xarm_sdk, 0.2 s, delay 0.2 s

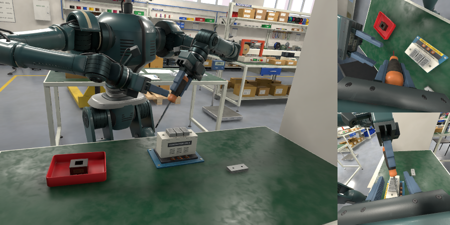R 412 -110 274, 18 91 -37, 98 -15 11, 52. L 419 -40 271, 0 -57 -82, -1 82 -57, 29. Base. Camera 960 -567 470, -69 63 -35, 65 75 8
right.set_servo_cartesian([411.7, -110.2, 273.9, 162.8, -67.3, 97.3])
right.set_gripper_position(400)
left.set_servo_cartesian([419.4, -40.0, 271.4, -145.0, -0.3, -179.4])
left.set_gripper_position(225)
base.move(0.0, 0.0, 0.0)

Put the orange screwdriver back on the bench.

right.set_servo_cartesian([413.8, -75.1, 254.3, 163.6, -66.8, 96.6])
left.set_servo_cartesian([419.1, -40.1, 271.7, -145.0, -0.3, -179.4])
left.set_gripper_position(6)
base.move(-0.1, -0.1, 0.0)
